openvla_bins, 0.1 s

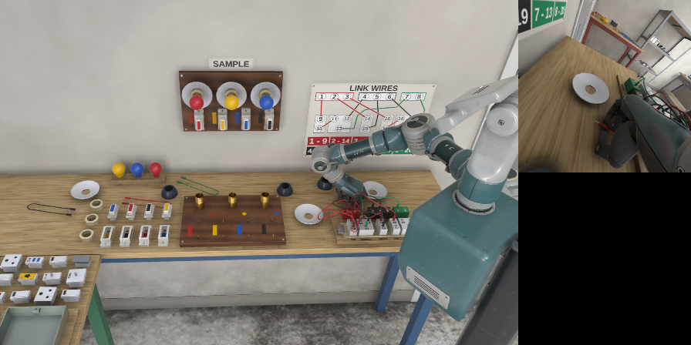R 323 102 1601, 8 73 68, 96 13 -25, 6, tips 18 32 106, 18 63 108, 6 43 74, -10 40 66, -21 39 59. Base. Camera 1916, 3 -78 -63

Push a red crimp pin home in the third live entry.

128 127 128 128 128 128 0 128 128 128 128 128 128 128 128 128 128 128 128 128 128 128 128 128 128
